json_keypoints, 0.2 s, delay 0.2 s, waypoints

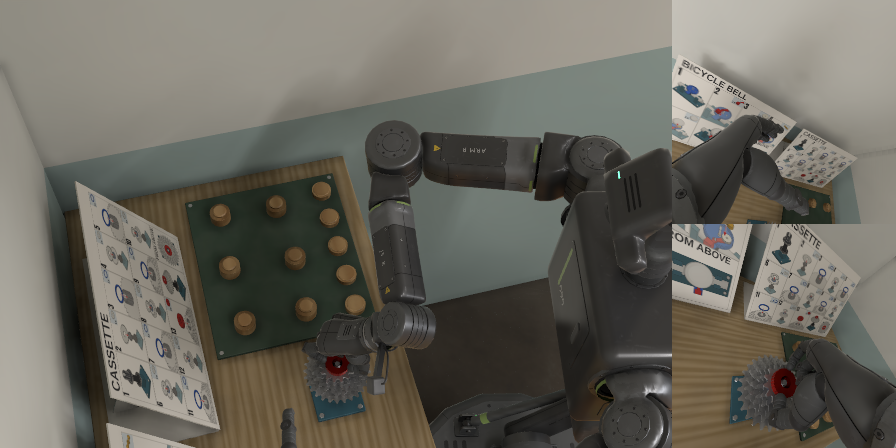R 432 -16 128, 0 1 -100, 95 -32 0, 23, tips 16 21 106, 17 73 107, 6 45 63, -10 43 56, -22 42 51. L 553 218 415, 34 -88 -34, -80 -46 39, 96, tips 15 12 123, 21 -106 124, 4 -106 125, -13 -107 122, -28 -104 102. Base. Camera 468 662 1703, -2 -52 -85, -100 2 1
{"right": {"points": [431.6, -17.3, 248.5, 411.6, -9.5, 128.4, 452.6, -23.4, 128.5], "thumb": [16.4, 20.9, 106.4], "index": [17.1, 73.3, 106.5], "middle": [6.3, 45.1, 62.6], "ring": [-10.4, 43.2, 55.7], "little": [-22.0, 41.5, 50.6]}, "left": {"points": [512.8, 323.7, 455.9, 506.7, 191.8, 437.8, 599.4, 244.8, 392.4], "thumb": [15.0, 12.0, 123.1], "index": [21.1, -105.6, 124.2], "middle": [4.0, -106.2, 125.3], "ring": [-12.6, -106.9, 121.5], "little": [-28.2, -104.4, 102.2]}, "base": [0.0, 0.0, 0.000]}

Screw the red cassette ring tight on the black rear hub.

{"right": {"points": [431.9, -19.0, 246.5, 409.8, -26.3, 126.4, 454.4, -10.6, 126.5], "thumb": [15.4, 17.8, 106.3], "index": [17.1, 75.3, 106.5], "middle": [6.3, 44.3, 62.7], "ring": [-10.6, 43.5, 55.4], "little": [-21.5, 41.5, 50.6]}, "left": {"points": [513.0, 322.6, 455.6, 506.8, 190.7, 437.6, 599.6, 243.5, 392.2]}, "base": [0.2, 0.0, 0.000]}
